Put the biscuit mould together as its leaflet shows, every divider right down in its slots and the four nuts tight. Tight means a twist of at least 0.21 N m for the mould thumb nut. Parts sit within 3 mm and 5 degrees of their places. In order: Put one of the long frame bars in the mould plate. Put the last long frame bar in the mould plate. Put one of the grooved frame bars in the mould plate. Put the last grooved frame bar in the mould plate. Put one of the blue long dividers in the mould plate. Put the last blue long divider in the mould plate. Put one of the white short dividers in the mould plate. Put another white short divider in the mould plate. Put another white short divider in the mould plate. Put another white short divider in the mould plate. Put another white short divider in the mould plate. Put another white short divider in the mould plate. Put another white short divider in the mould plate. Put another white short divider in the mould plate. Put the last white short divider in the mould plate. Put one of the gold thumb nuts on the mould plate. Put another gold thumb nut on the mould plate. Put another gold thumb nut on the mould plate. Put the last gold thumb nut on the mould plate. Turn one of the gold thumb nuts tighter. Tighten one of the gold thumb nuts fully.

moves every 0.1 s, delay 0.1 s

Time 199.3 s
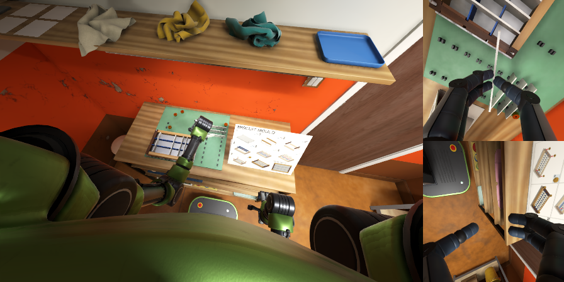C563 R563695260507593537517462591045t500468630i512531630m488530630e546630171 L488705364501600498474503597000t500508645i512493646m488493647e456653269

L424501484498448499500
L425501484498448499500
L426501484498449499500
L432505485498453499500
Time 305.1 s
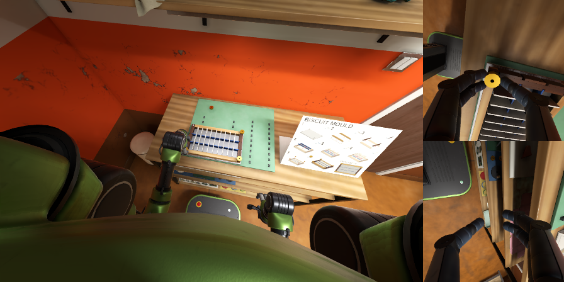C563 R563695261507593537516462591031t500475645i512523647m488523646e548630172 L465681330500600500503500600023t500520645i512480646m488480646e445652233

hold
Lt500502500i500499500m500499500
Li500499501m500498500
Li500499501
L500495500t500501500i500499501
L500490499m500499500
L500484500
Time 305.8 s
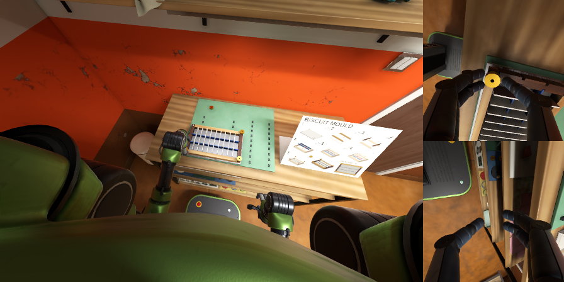C563 R563695261507593537516462591031t500475645i512523647m488523646e548630172 L465681330500600500503500600030t500524645i512477646m488477646e445652233

L501481502
L506484515500498500500
L514490532500496500500
L522495551500493500500
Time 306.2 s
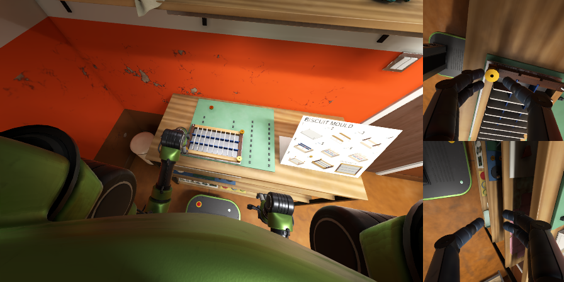C563 R563695261507593537516462591031t500475645i512523647m488523646e548630172 L465677330500600500503500600031t500525645i512476647m488477646e445653236

L529497565499490500500
L533497574500489500500
L535497577500488500500
L536497578501488500500
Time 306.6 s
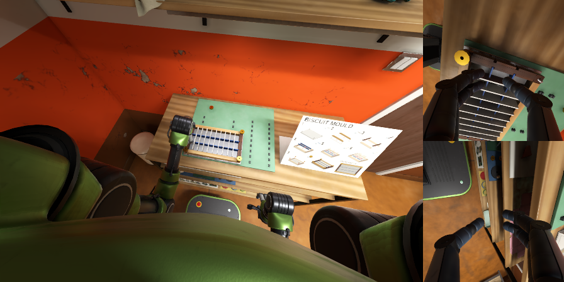C563 R563695261507593537516462591031t500475645i512523647m488523646e548630171 L472675348500600500494500600031t500525645i512476647m488477646e450655256

L535496578501488500500
L535496578501489500500
L535496578501489500500
L535497578501488500500
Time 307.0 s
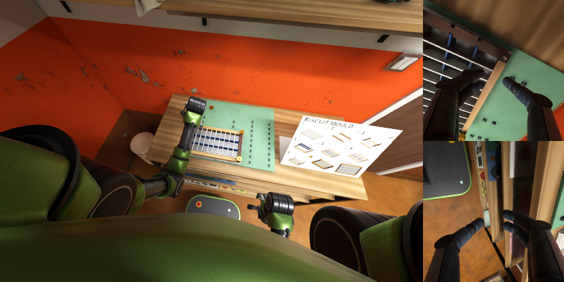C563 R563695261507593537516462591031t500475645i512523647m488523646e548630171 L483675372500600499481500598031t500525645i512476647m488477646e459650280

L535497577501488500500
L535498576501488500500
L533500573501489499500
L527512561501491499500
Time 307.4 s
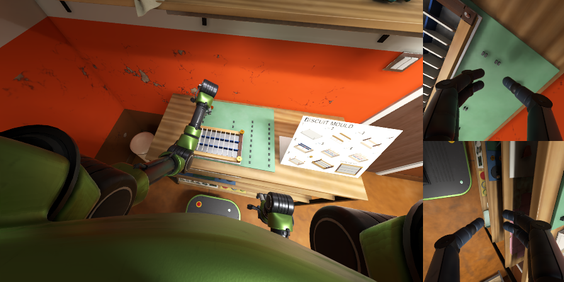C563 R563695261507593537516462591031t500475645i512523647m488523646e548630171 L494674396499600499469501595031t500525645i512476647m488477646e469639302

L520525546501493499500
L512533527
L505533512
L502524503
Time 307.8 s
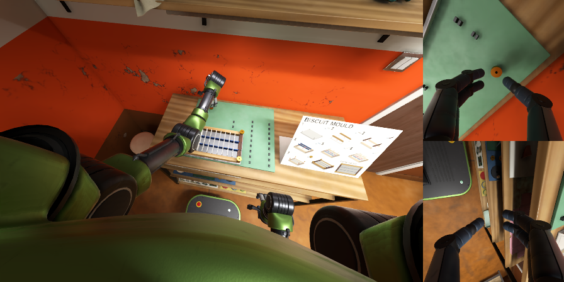C563 R563695260507593537516462591031t500475645i512523647m488523646e548630171 L501680412500600499461501592031t500525645i512476647m488477646e475625317

L500514500
hold
L499502499501500500500
hold
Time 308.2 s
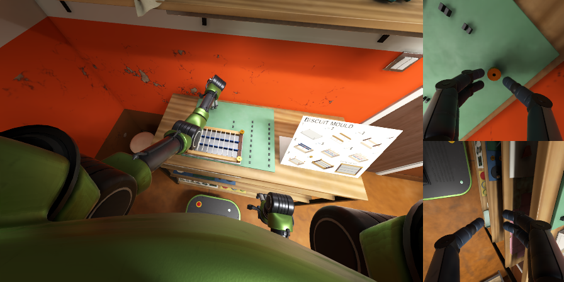C563 R563695260507593537516462591031t500475645i512523647m488523646e548630171 L502686414500600499460501592031t500525645i512476647m488477646e476623318

hold
L499505499
L499510499
L499515499
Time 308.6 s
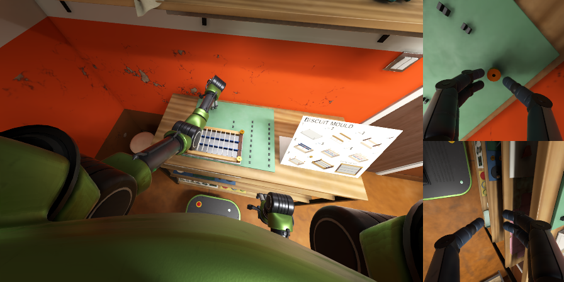C563 R563695260507593537516462591031t500475645i512523647m488523646e548630171 L501686414500600500460500592031t500525645i512476647m488477646e476624318

L499515499
L499511499
hold
L499502499
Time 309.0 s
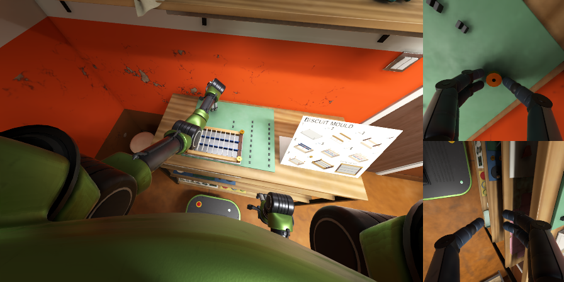C563 R563695260507593537516462591031t500475645i512523647m488523646e548630171 L501691414500600500460500592031t500525645i512476647m488477646e476623318

hold
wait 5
L499498499
hold
hold
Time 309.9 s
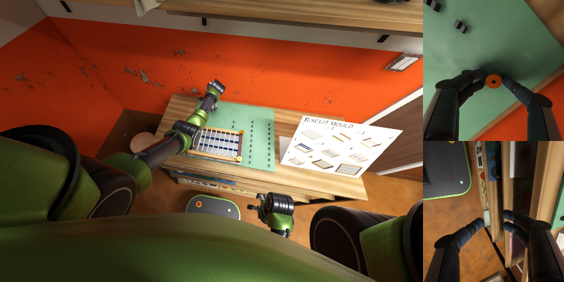C563 R563695260507593537516462591031t500475645i512523647m488523646e548630171 L501691414500600500460500592031t500525645i512476647m488477646e476623318

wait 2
Lt500495500i500505500m500504501
hold
Lt500495500i500506500m500504500
Lt500495500i500506500m500506500
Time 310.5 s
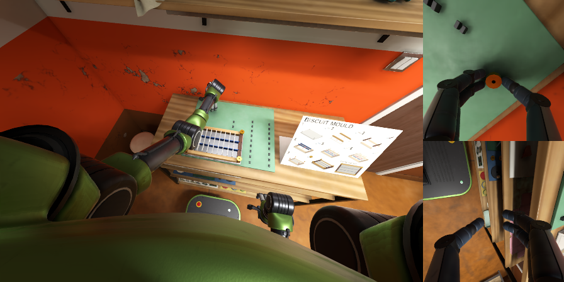C563 R563695260507593537516462591031t500475645i512523647m488523646e548630171 L501691414500600500460500592027t500522645i512478647m488478647e476623318

Lt500498500i500506500m500506500
Lt500501500i500501500m500505500
Lt500496499i500503499m500502499
Lt500491497i500505498m500504498
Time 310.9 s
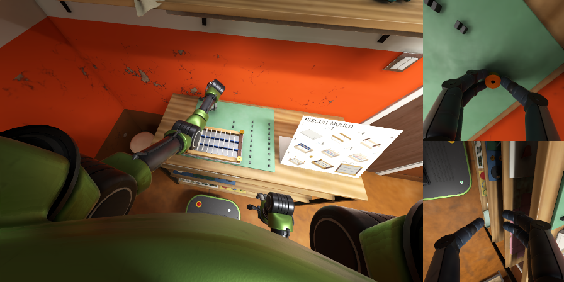C563 R563695260507593537516462591031t500475645i512523647m488523646e548630171 L501691414500600500460500592020t500520646i512483648m488483647e476623318

Lt500490497i500506498
Lm500505498
L500495499i500507498m500506498
L500487499t500492497i500507497
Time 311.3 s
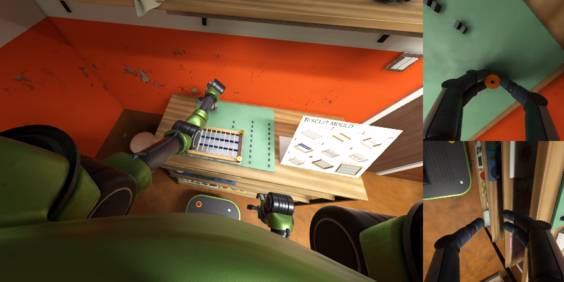C563 R563695260507593537516462591031t500475645i512523647m488523646e548630171 L501691414500600500460500592018t500518645i512483647m488483647e476623318

L499473498
L498459497500499500500
L491455488500496500500t500491497i500508497m500507497
L481462472500490500500
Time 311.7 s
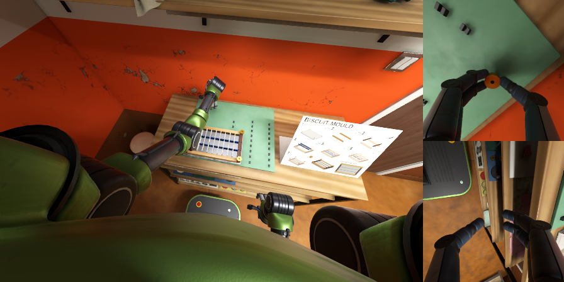C563 R563695260507593537516462591031t500475645i512523647m488523646e548630171 L501685413500600500460500592018t500518645i512483647m488483647e475624317

L470476456500484500500m500508497
L462487445500479500500t500490496i500509497
L458495440499477500500t500489496
L456498438499476500500m500509497
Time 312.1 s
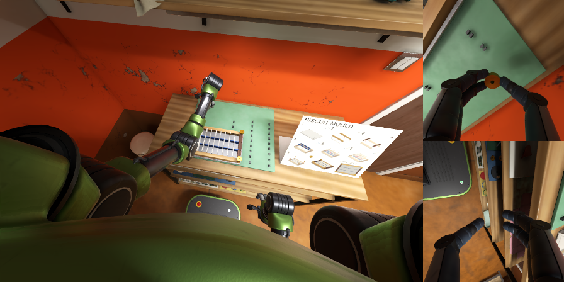C563 R563695260507593537516462591031t500475645i512523647m488523646e547630171 L494676404500600501449499586018t500518645i512483647m488483646e471633308

L457501439499477500500i500510497
L458503441499477500500
L464506449499480501500
L472509461499484501500
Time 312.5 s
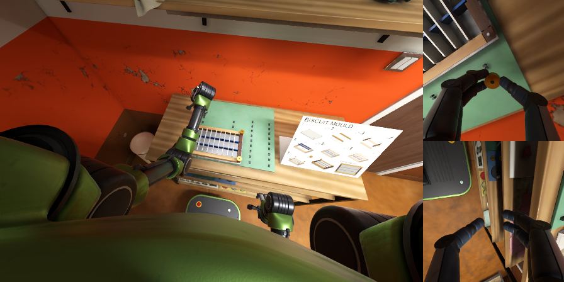C563 R563695261507593537516462591031t500475645i512523647m488523646e548630171 L481676385501600501430500571017t500518645i512483647m488483646e465644294

L482510474499490501500
hold
hold
L498501497
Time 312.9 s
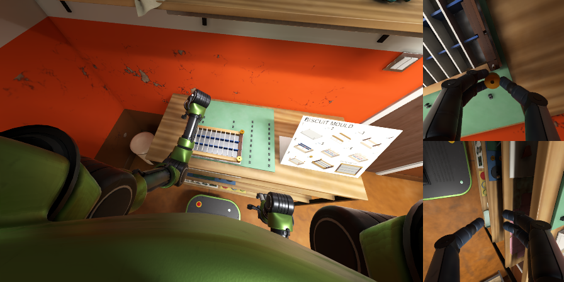C563 R563695261507593537516462591031t500475645i512523647m488523646e548630171 L475678376500600501420500561017t500518645i512484647m488483646e461648287

hold
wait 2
L499499498
L498500497
L496500495
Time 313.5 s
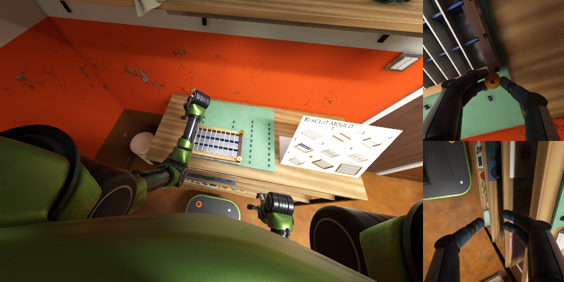C563 R563695261507593537516462591031t500475645i512523647m488523646e548630171 L474679375500600500420500560017t500518645i512484647m488483646e461648286

L495500494
L495500494
L495500494
L496500495
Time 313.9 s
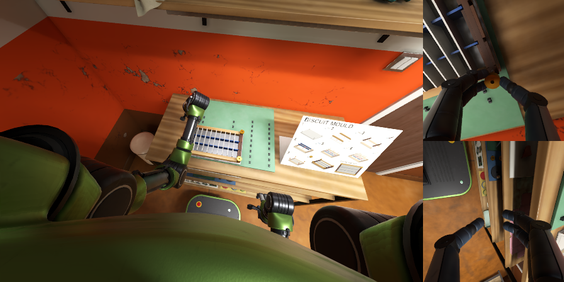C563 R563695261507593537516462591031t500475645i512523647m488523646e548630171 L473679374500600500420500560017t500518645i512484647m488483646e461648285

hold
L499501498
L500503499
L500505499
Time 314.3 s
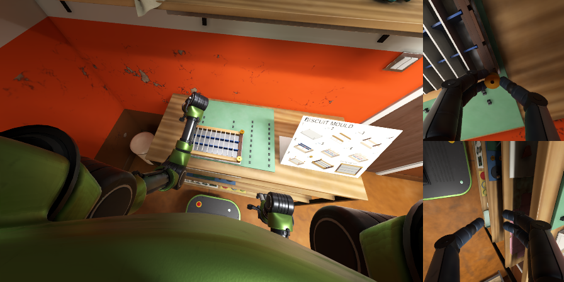C563 R563695261507593537516462591031t500475645i512523647m488523646e548630171 L472679373500600500420500560017t500518645i512484647m488483646e460649284

L500506499
L500506499
L500506499
L500505499
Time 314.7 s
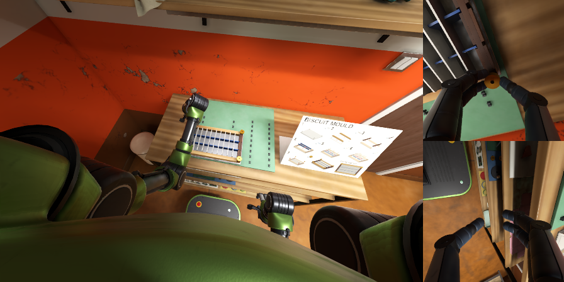C563 R563695261507593537516462591031t500475645i512523647m488523646e548630171 L472681373500600500420500560017t500518645i512484647m488483646e460649283

hold
hold
hold
L500499499500524500500t500485494i500514495m500513496
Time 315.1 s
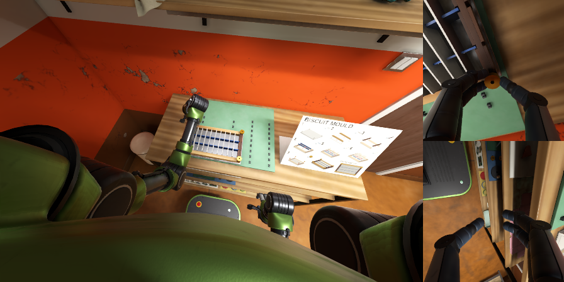C563 R563695261507593537516462591031t500475645i512523647m488523646e548630171 L472682373500600500420500560017t500518645i512484647m488483646e460649283

L501497499500548500500t500482493i500516494m500515495
L501497499500569500500
L501497499501574500500t500481492
L500497500502557500500
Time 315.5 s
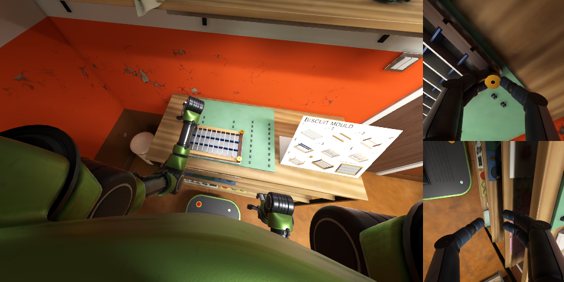C563 R563695261507593537516462591031t500475645i512523647m488523646e548630171 L472682372500600498455501590016t500518645i512485647m488484646e458651279

L500497500502535500500
hold
hold
hold
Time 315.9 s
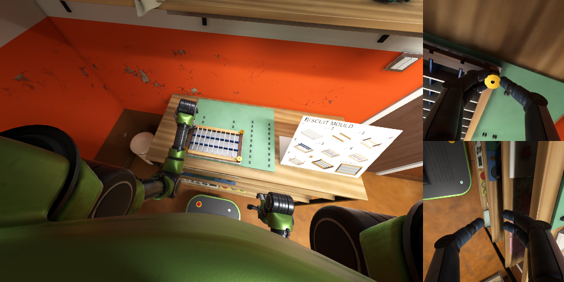C563 R563695261507593537516462591031t500475645i512523647m488523646e548630171 L472682373499600500494500600016t500518645i512485647m488484646e455652275

hold
Lt500486495i500511496m500511496
Lt500495499i500504499m500504499
Lt500501500i500499500m500499500
L500498499t500502500i500498500m500498500
Lt500503499i500497499m500497499
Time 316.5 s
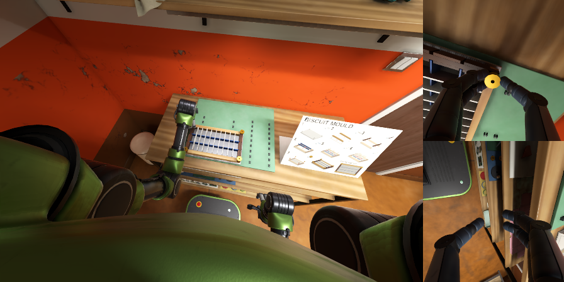C563 R563695261507593537516462591031t500475645i512523647m488523646e548630171 L472682373500600500494500600020t500519646i512482647m488482647e455652275

Lt500504499i500497499m500497499
Lt500505500i500493499m500494499
Li500495500m500495500
Lm500497500
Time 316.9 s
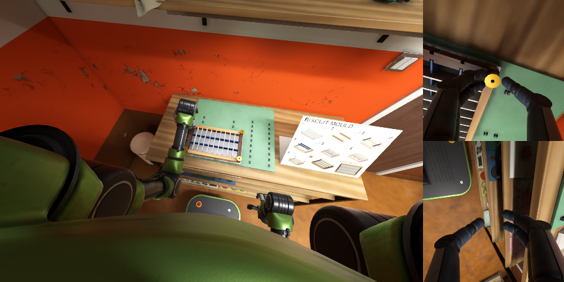C563 R563695261507593537516462591031t500475645i512523647m488523646e548630171 L472681373500600500494500600029t500524645i512477646m488478646e455652275

hold
L500499499
L500495499
L500490499
L500484499
L500482499
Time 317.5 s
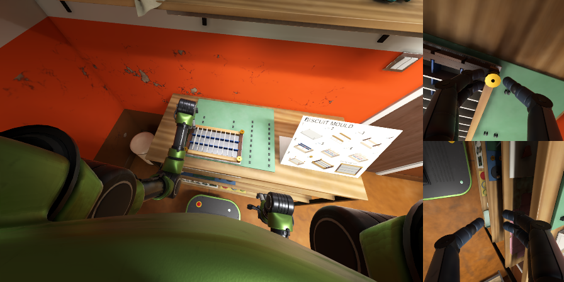C563 R563695261507593537516462591031t500475645i512523647m488523646e548630171 L472680373500600500494500600032t500525645i512476647m488476646e455652275

L498485499500503500500
L496491499500506500500
L496495499500506500500
L497498499
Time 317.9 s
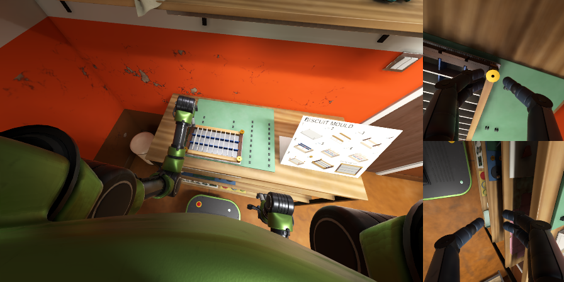C563 R563695261507593537516462591031t500475645i512523647m488523646e548630171 L472676373500600500497500600032t500525645i512476647m488476646e455652277

hold
hold
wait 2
R500497499e500497500 L500496499e500497500
R500491499e500491500 L500491499e500491500
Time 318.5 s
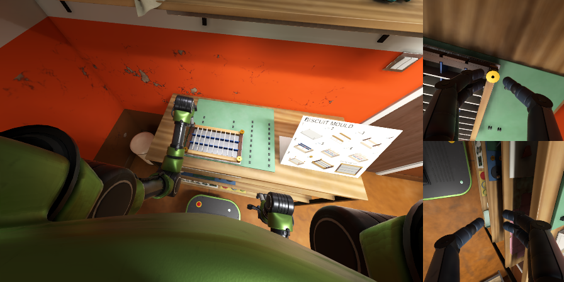C563 R563695261507593537516462591031t500475645i512523647m488523646e548630171 L472676373500600500500500600032t500525645i512476647m488476646e455652277

R500483499e500484500 L500483499e500484500
R500476499e500477500 L500476499e500477500
R500469499e500473500 L500469499e500473501
R500466499e500471500 L500465499e500471502
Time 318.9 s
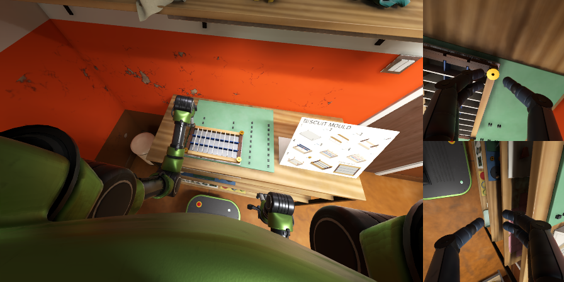C563 R563695261507593537516462591031t500475645i512523647m488523646e548630171 L472675373500600500500500600032t500525645i512476647m488476646e455652277

R500467500e500471500 L500466499e500470502
R500469500e500471500 L499468499e500470501
R500470500e500471500 L499470500e500470500
R500470499e500470500 L499470500e500470500
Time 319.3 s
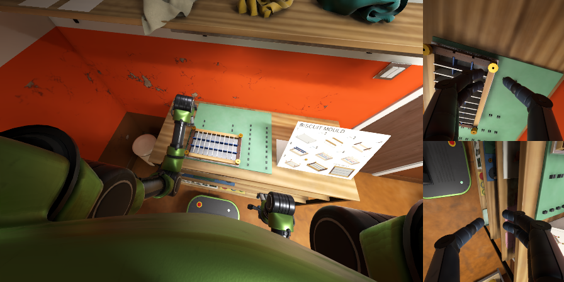C563 R563694261507593537516462591031t500475645i512523647m488523646e548630171 L472674373500600500500500600032t500525645i512476647m488476646e455651277

R500469499e500470500 L500469499e500470500
R500469499e501470500 L500469499e500470500
R499470499e501470500 L500469499e500470500
R499470499e501470500 L500470499e500470500
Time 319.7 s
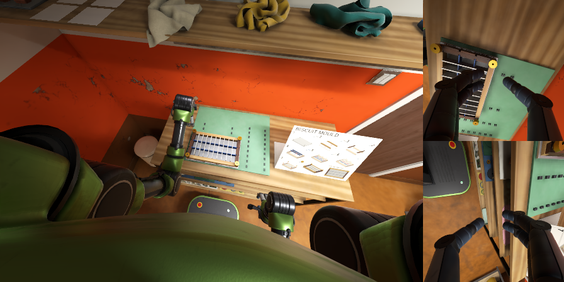C563 R563694261507593537516462591031t500475645i512523647m488523646e548630171 L471674373500600500500500600032t500525645i512476647m488476646e455651277

R500470499e500470500 L500470499e500470500
R500470499e500470500 L500470499e500470500
R500471499e500470500 L500471499e500470500
R500471499e500470500 L500471499e500470500
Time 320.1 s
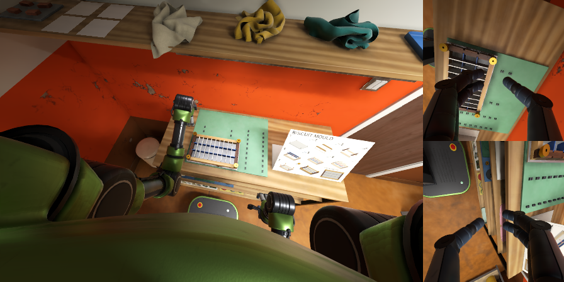C563 R563694261507593537516462591031t500475645i512523647m488523646e548630171 L472674373500600500500500600032t500525645i512476647m488476646e455651277

R500472499e500470500 L500472499e500470499
R500475499e500470501 L500475499e499471498
R500481500e500476501 L500480499e499476498
hold
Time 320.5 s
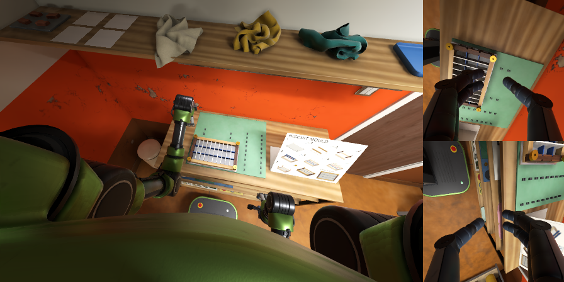C563 R563694261507593537516462591031t500475645i512523647m488523646e548630171 L472674373500600500500500600032t500525645i512476647m488476646e455652277

hold
hold
R500498499
hold
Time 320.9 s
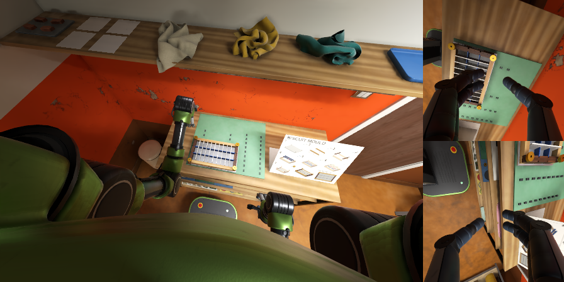C563 R563696261507593537516462591031t500475645i512523647m488523646e548630171 L472676373500600500500500600032t500525645i512476647m488476646e455652276

hold
hold
R499500503500496500500t500499500i500501500m500501500 L499501499500492500500
R498502508501491500500 L500503499500482500500
R498503513501486499500 L500506499500471500500
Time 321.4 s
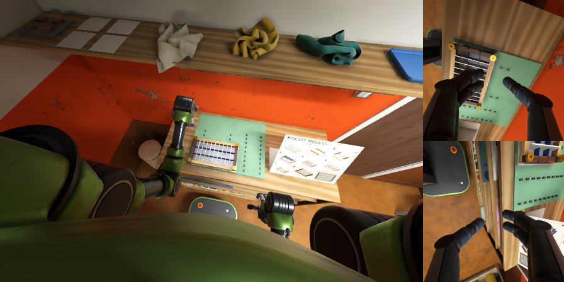C563 R563695261506593537515462591032t500475645i512523647m488524646e548630171 L472676373500600500499500600032t500525645i512476647m488476646e455652276

R498503517501483499500 L501508500500463500500
R498503518501481499500 L501510500500457500500
R498504520501480499500 L500511500501453500500
R497504521502479498500 L500510500503451499500
